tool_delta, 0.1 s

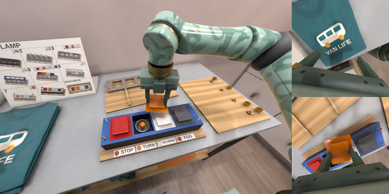R 41 272 249, 1 100 0, 100 -1 -8, 55. L -497 249 72, -1 100 0, 89 1 -46, 110. Base. Head -14 46. Camera 1189, 0 72 70, 100 0 0

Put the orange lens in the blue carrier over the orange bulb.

R458465503501500476492 L500500500500500500500 B500500500
